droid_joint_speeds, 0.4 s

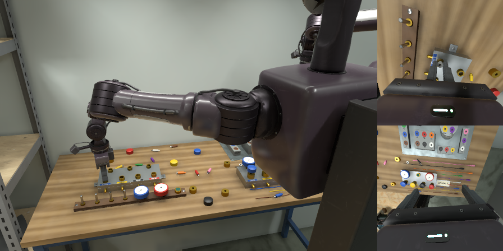R joints -12 133 26 117 -75 40 137, 405 -313 344, 0 0 -100, 0 -100 0, 110. L joints 95 54 -125 60 -63 18 8, 528 499 60, 0 0 -100, 100 -1 0, 14. Torso joints 772. Base. Camera -369 511 673, 84 -34 -42, -38 -93 1

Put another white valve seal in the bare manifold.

[0.00, 0.00, 0.00, 0.00, 0.00, 0.00, 0.00, 0.00, 0.00, -0.01, 0.01, 0.00, 0.00, 0.00, 0.01, 0.92, 0.000, 0.000, 0.000, 0.000]
